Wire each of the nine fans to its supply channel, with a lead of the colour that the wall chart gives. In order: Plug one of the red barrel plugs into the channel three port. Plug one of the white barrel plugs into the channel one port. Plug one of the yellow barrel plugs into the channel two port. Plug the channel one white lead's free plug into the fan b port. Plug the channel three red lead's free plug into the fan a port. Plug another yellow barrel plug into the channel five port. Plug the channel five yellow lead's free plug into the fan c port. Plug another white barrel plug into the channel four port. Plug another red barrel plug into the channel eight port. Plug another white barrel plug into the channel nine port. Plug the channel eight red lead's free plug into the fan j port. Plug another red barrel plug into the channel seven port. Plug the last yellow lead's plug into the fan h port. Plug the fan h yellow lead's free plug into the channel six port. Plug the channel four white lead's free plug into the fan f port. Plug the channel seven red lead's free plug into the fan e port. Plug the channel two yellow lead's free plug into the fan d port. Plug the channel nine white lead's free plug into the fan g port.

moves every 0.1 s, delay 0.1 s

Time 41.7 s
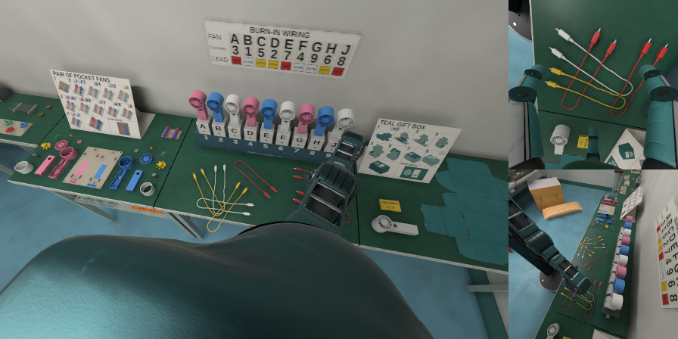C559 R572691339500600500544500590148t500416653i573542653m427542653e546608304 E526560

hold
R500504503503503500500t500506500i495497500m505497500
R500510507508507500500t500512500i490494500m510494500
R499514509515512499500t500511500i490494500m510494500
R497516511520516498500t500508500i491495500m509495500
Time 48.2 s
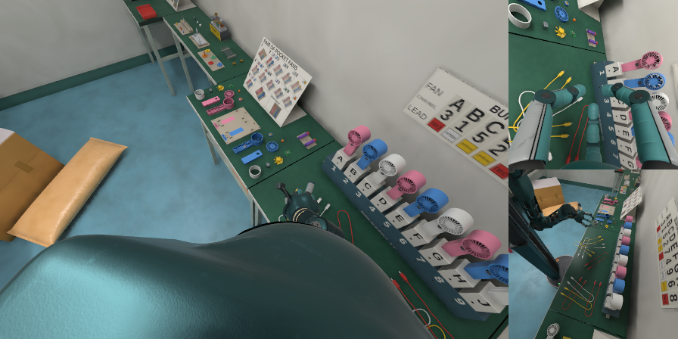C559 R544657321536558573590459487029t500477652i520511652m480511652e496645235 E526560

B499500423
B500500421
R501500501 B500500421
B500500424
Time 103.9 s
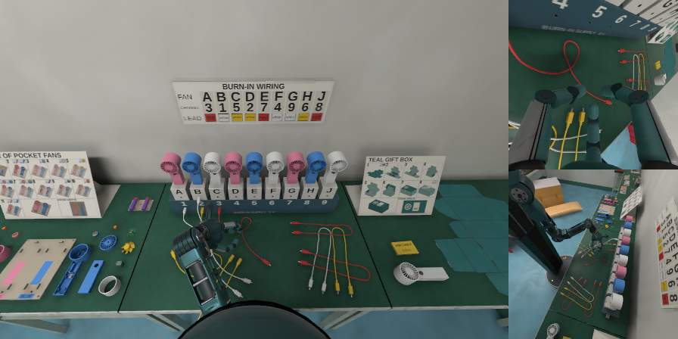C545 R485678340566570527564466431028t500478652i519511652m480511652e492648258 E500546

R529516481498529501500
R528515481499528501500
R525513483499525501500
R519511487499520501500
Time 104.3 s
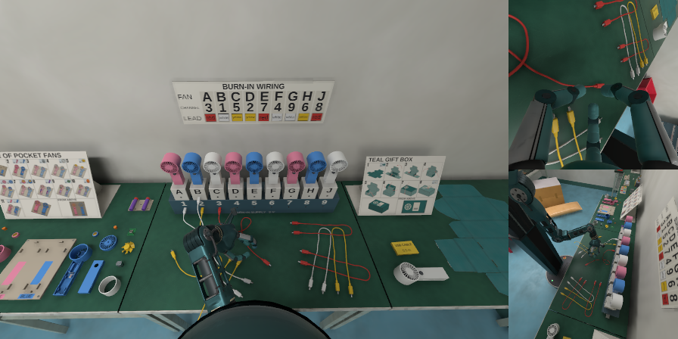C545 R497685331570572497532466411028t500478652i519511652m480511652e493648259 E500546

R512506492500512500500
R505503496500505500500
hold
hold
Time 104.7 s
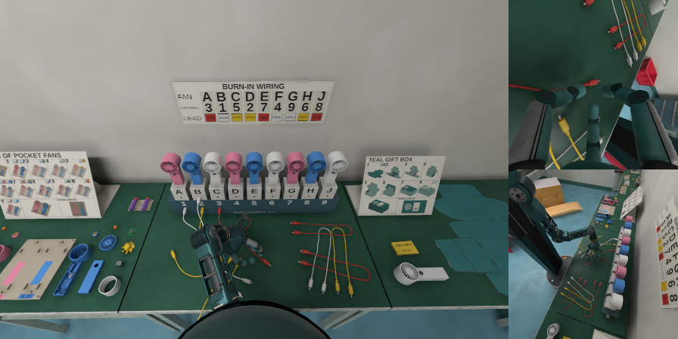C545 R501687327568572486518466408028t500478652i519511652m480511652e493648260 E500546

hold
R501494501499500498500
R501488501498500496500
R499485500498501495500
R497487499499503495500
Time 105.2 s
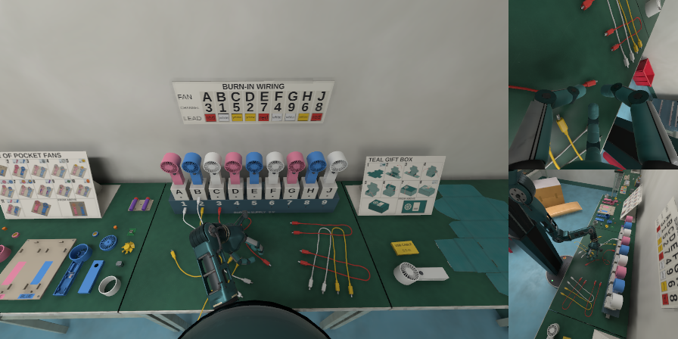C545 R502685327570570485517464408028t500478652i519511652m480511652e492648261 E500546

R498492500
hold
hold
hold
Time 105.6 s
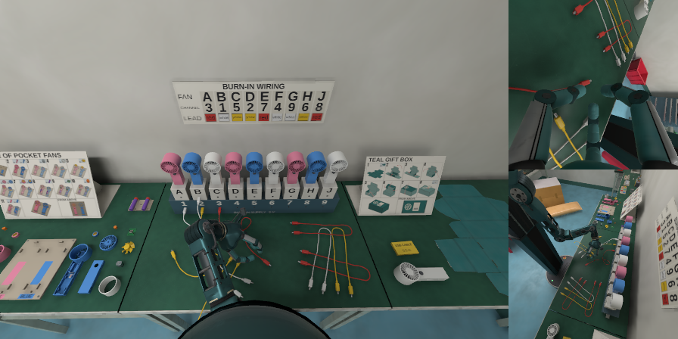C545 R501681327572567483513462408028t500478652i519511652m480511652e491647263 E500546

R500505500e500505500
R500512500e500513499
R500517500e500518499
R500515500e500516500
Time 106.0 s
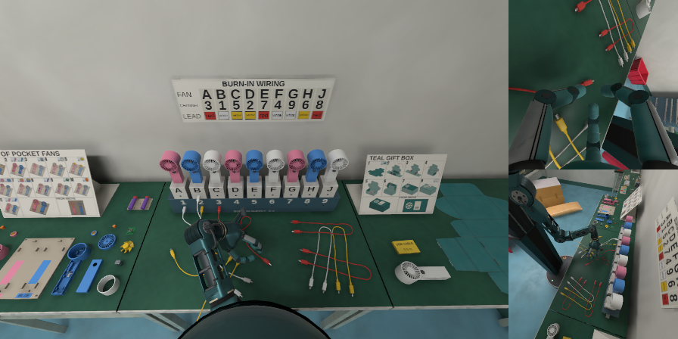C545 R501681327572567483513463408028t500478652i519511652m480511652e491646263 E500546

R500508500e500509500
hold
hold
hold
hold
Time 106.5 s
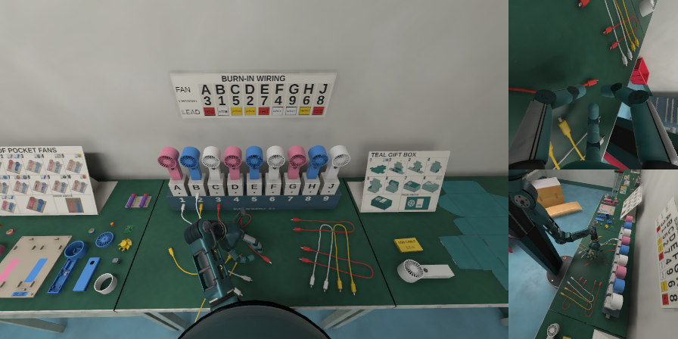C545 R501681327572567483513463408028t500478652i519511652m480511652e491647263 E500546

R510504497
R520509495
R524514493
R522516494
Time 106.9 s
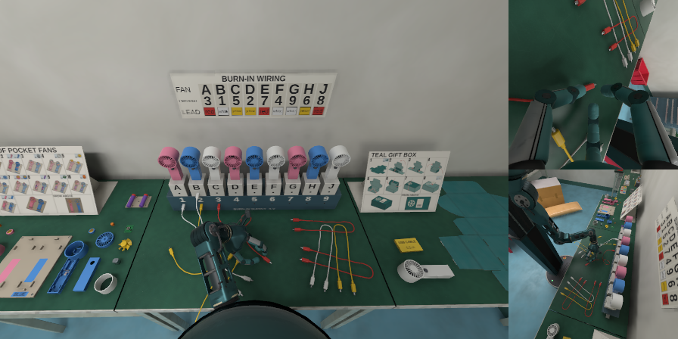C545 R507684326572567483513462408028t500478652i519511652m480511652e493648261 E500546

R515516496
R507514498
R502511500
R501507500501500499500
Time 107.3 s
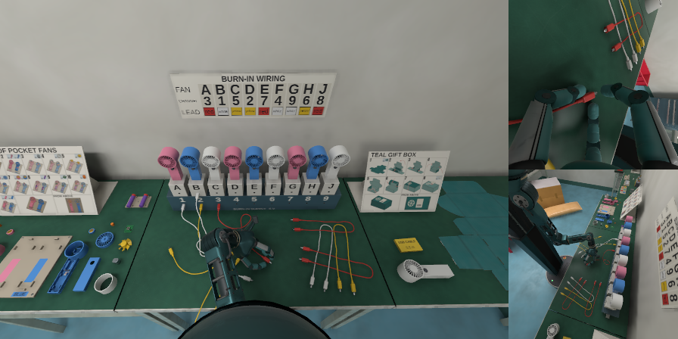C545 R512690325572567483513463408028t500478652i519511652m480511652e496649257 E500546

Rt500498501
Rt500502501i496498500m503498500
Rm503498501
Rt500503501i496498500
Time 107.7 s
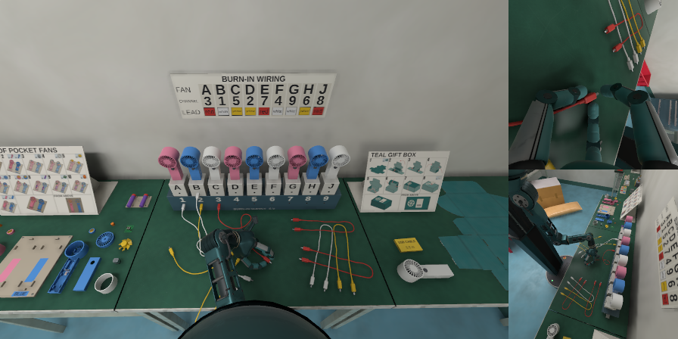C545 R512690325573566484512464408023t500481651i518510652m483510652e496649257 E500546

Rt500500501i499499500
Rt500509496i486492492m513493493
Rt500520489i473484481m526485482
Rt500525484i469482474m531482474
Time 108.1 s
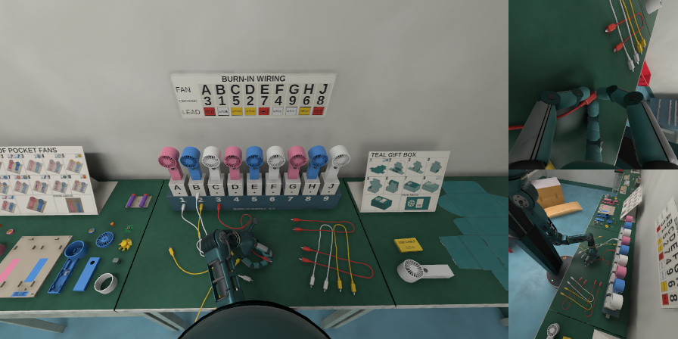C545 R512691325573566483512463408008t500486650i508505648m488507651e496649257 E500546

Rt500518489i487492490m524486482
R500498500t500518489i488493492
R500493500t500522487i486492490m527484478
R500485500t500521487i487492490
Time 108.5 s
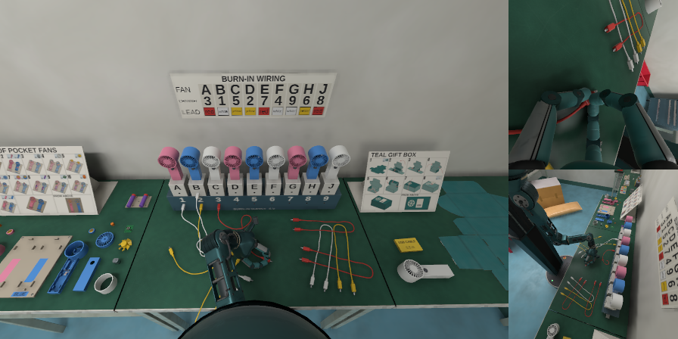C545 R512690324573566483512463408002t500487650i501501644m489507650e496649256 E500546

R500478500t500516490i492495495m521487484
R500481500m521487484
R500490500m521486484
Rm521486484
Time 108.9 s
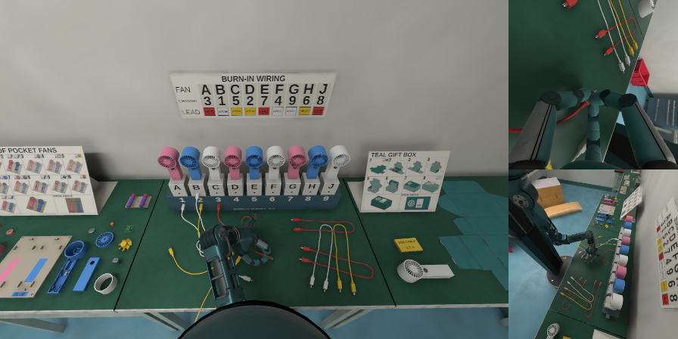C545 R512683324573567483513463408002t500487650i501501644m489507650e496649257 E500546

Rm521486484
Rm521486484
R495498502500496500500i493495495m521485484
R487494506500491500500m521485484
R477490510500484499500m520485484
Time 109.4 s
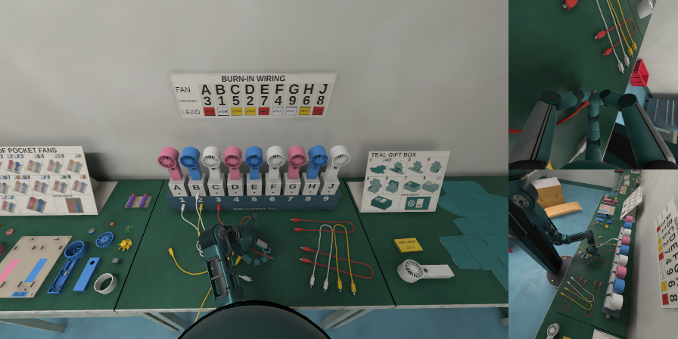C545 R511682325573566485514463408002t500487650i501501644m489507650e495649257 E500546

R468487514500477499500m520485484
R462485516500473499500m520485484
R459486518501472499500t499519488i490493492m523483481
R458486518501471499500t499522486i487492489m526481477
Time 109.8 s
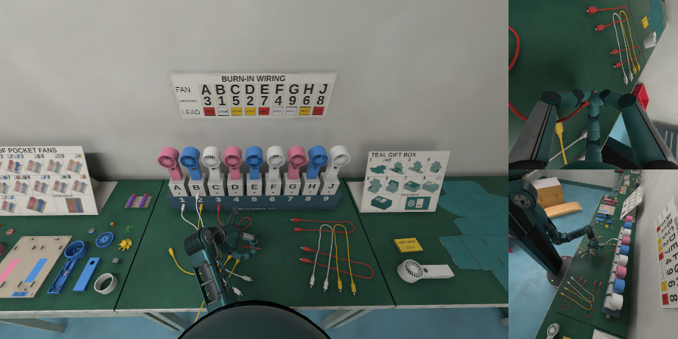C545 R499677331575565508541463417002t500487650i501501644m489507650e494649256 E500546

R457486518501471499500t499524484i484490486m529479473
R457487518501471498500t499524484i484490486m529479473
R456488518502471498500t499524484i484490486m529479473
R456488517502471499500t499524484m529479473
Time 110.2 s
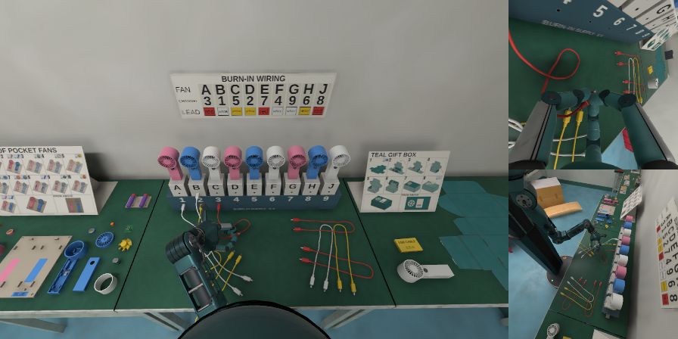C545 R480671340567563540571462441001t500487650i501500644m489506650e491649256 E500546

R456487517502471499500t499524484m529479473
R456487517502471498500t499524484m529479473
R455488518503470498500t499524484i484490487m529479473
R455489518504470498500t499524484i485490487m529478473
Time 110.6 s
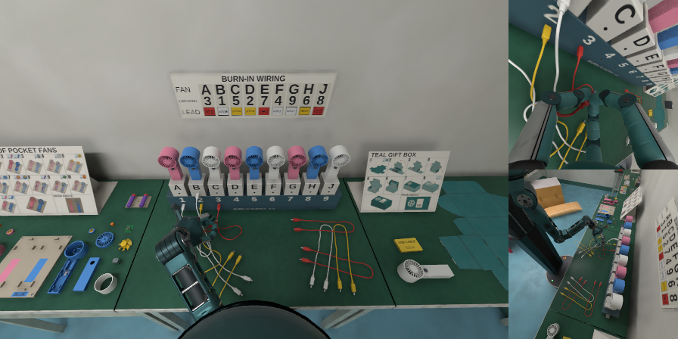C545 R460666348545560566588461475001t500487650i501500644m489506650e489648258 E500546

R455490518504471498500t499524484m529478473
R456492519504472498500t499524484m529478473
R458494520504472498500t499524483m529478472
R463496519504475498500t499524483i485491487m529478472
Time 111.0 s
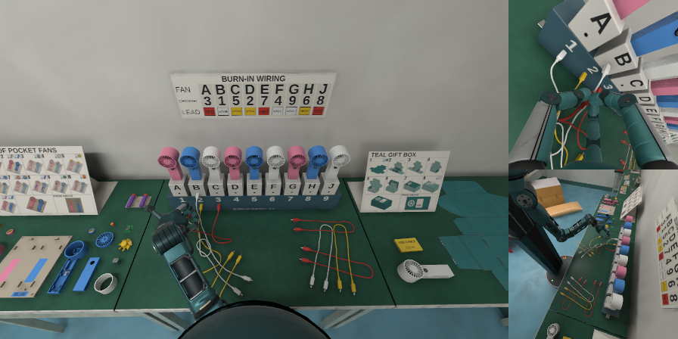C545 R440661356515554583590458511001t500487650i501500644m489506650e485646262 E500546

R472498516503480499500t499524483m529478472
R482499511502487500500t499524484m529478473
R493499505501494500500t499522485i488492490m526479475
Rt499517490i494496496m520481482
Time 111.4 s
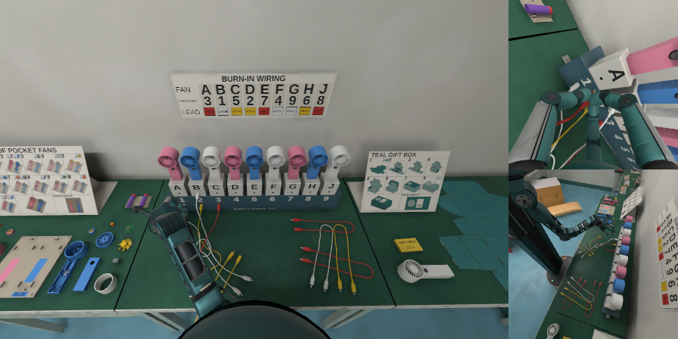C545 R427660363491550586582455535001t500487649i500500644m489506650e483644268 E500546

Rt499517490i495496497m520482483
Rt499517490i495496497m520481483
Rt499517490i495496497m520481483
R500501501t499517490i495496497m520481483
R500502508501500500500t499517490i495496497m520481483
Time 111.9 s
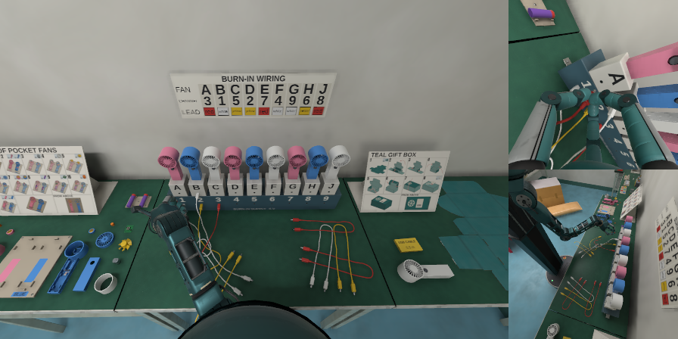C545 R426660363490550586582455536001t500487650i501500644m489507650e483644269 E500546

R500502515502500500500t499518490i496496497m520481482
R500501517t499518490i496497497m520481482
R500500514501500500500t499518489i496497497m520481482
R500500510t499518489i496497497m520480482
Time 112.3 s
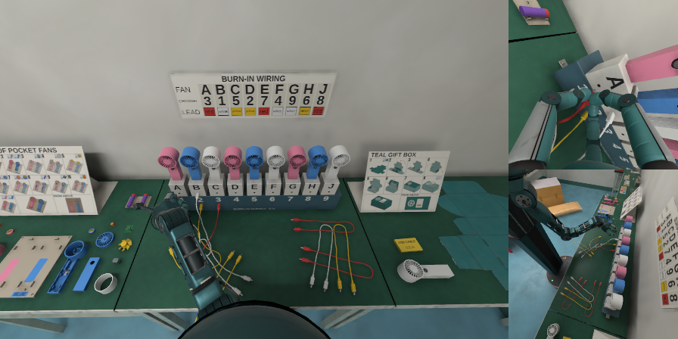C545 R426661368490549587582454535001t500487650i501500644m489507650e482643272 E500546

R500501507t499518489i496497497m520480482
R500501505t499518489i496497498m520480482
R500502504t499518489i496497498m520480482
R500501505t499518489i496497498m520480482
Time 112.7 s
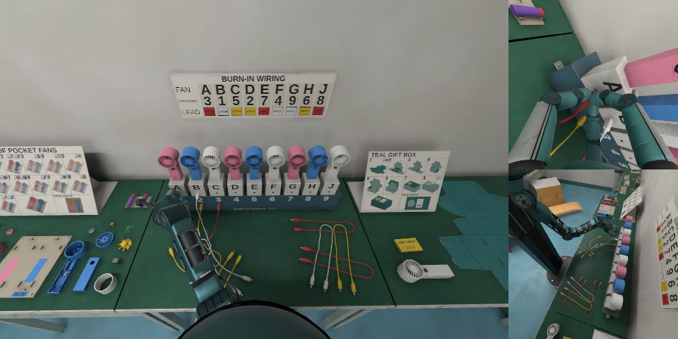C545 R426661372490548587582454535001t500487650i501501644m489507650e481642274 E500546

R500500507t499521487i493495496m523478478
R500500507t499523484i490493492m526477474
Rt499526482i487492490m529476471
Rt498526482i487492490m529476470
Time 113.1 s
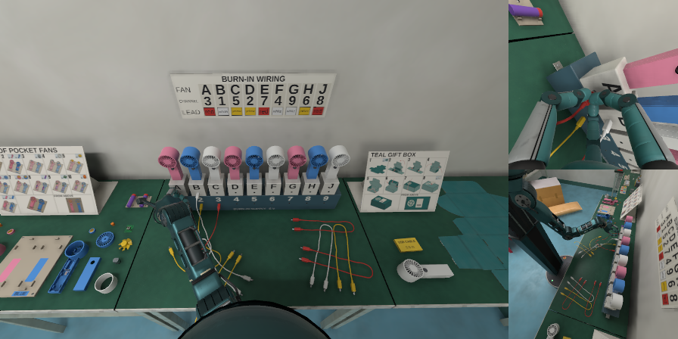C545 R426661373490548587582454535001t500487650i501500644m489507650e480641276 E500546

Rt498525482i488492490m529476470
Rt498525482i488492490m529475470
R499501507t498525482m529475470
R499501510t498525483i488492491m529475470
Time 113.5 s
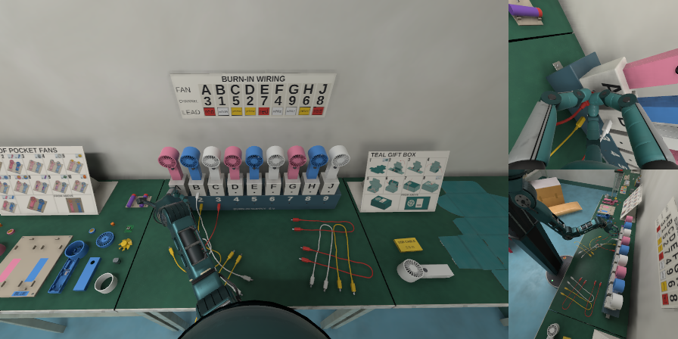C545 R426661373490548587582454535001t500488649i501500644m489507650e480641276 E500546

R499501512t498525482i488492491m529475470
R499501513t498525483i489493492m529475470
Rt498525483i489493492m529475470
Rt500523485i482490484m531482474
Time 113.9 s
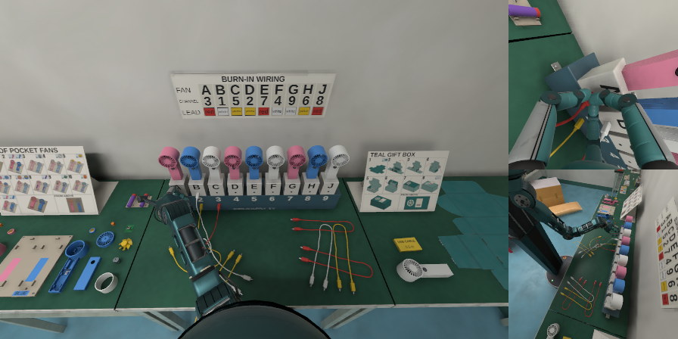C545 R426661375490549587582454535001t500488649i501500643m489507650e480641278 E500546

R500502505
R500502501
R500502498
R500502497
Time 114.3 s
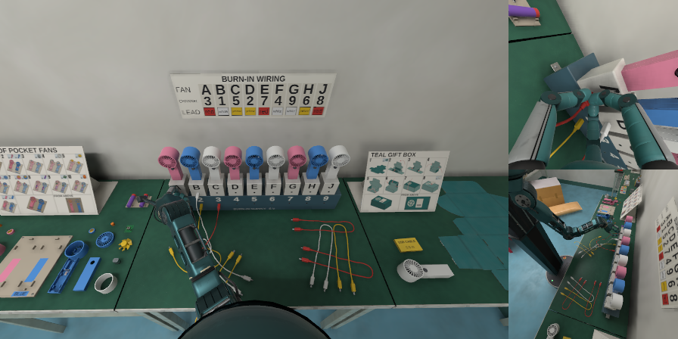C545 R426661374490548587582454534001t500488649i501500644m489507650e480641276 E500546

R500502497
hold
hold
Rt500518489i486492488m524486481
R500501500t500506497i495497497m509495495
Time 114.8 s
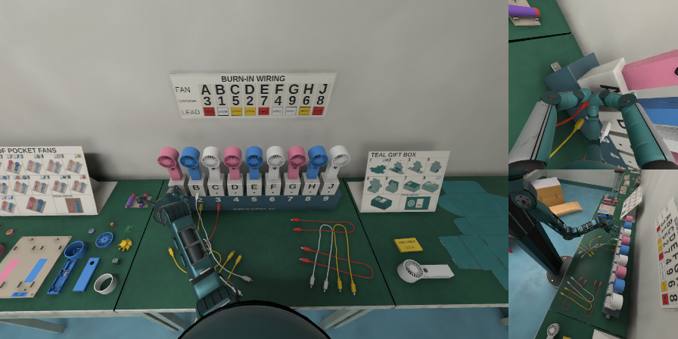C545 R426661374490548587582454534001t500488649i500500644m489507650e480641275 E500546

Rt500499500i501500500m499500500
Rt500499500i501501500
Rt500499499i502501500m499501499
Rt500498500i503502501m499501500
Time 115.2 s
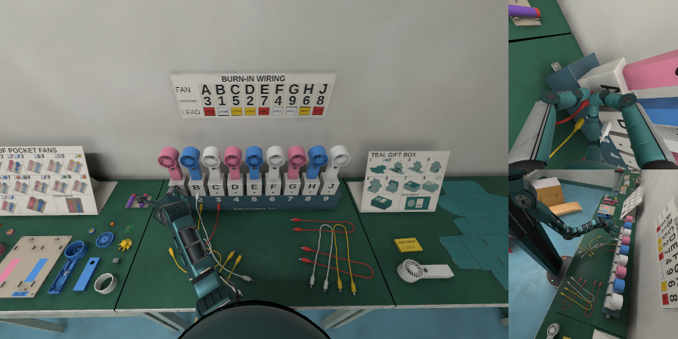C545 R426661374490548587582454535004t500485650i501500644m487508651e480641276 E500546

Rt500498500i503502501m498501500
Rt500498500m498501500
R500500499t500499500
R500498496t500498501i508505504m497502501
R501495493t500497502i511506506
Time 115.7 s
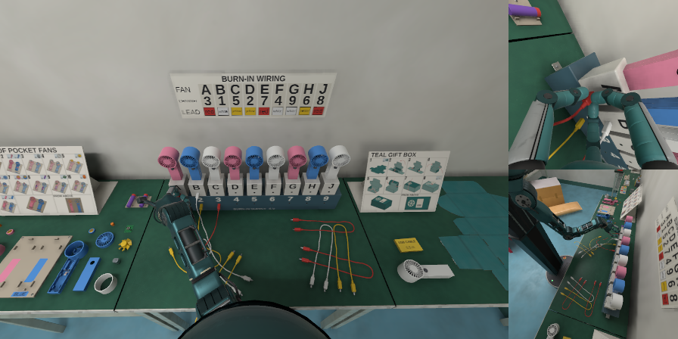C545 R426661374490548587582454535010t500483650i504502645m485509650e481641275 E500546

R502489488t500496502i512507506m497502502
R505486483i508505504
R516491477497503500500t500498501i505503502m498501501
R528499472493506501500i503502501
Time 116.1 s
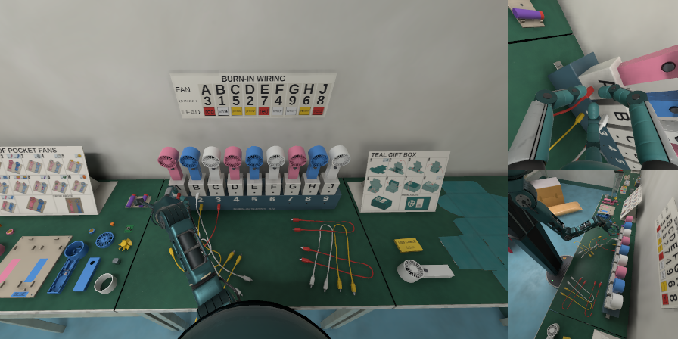C545 R427657368490548587582454535024t500479652i516509651m481511652e482643272 E500546

R538504469490508502500t500499500i502501501
R542506467489509502500t500499500
R543507466489509502500
R544508465489510502500
